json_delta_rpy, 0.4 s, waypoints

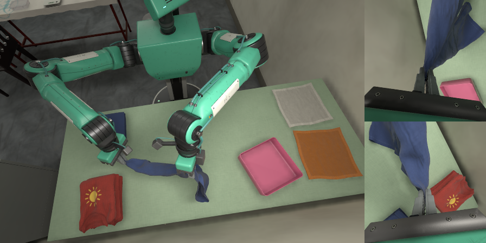R 659 -262 285, 29 0 -96, 88 -39 27, 3. L 757 10 376, 45 0 -89, -82 40 -42, 4. Base. Camera 819 6 947, -41 0 -91, 13 99 -6

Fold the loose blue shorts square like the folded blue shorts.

{"right": {"position": {"x": -41.5, "y": 1.2, "z": 47.3}, "rotation": {"roll": 4.3, "pitch": -5.0, "yaw": -9.1}, "grip": 0.00}, "left": {"position": {"x": -2.5, "y": -28.7, "z": 66.9}, "rotation": {"roll": 5.6, "pitch": -5.0, "yaw": -8.1}, "grip": 0.06}, "base": {"forward": -0.2, "left": 0.1, "turn_left": 0.0}}
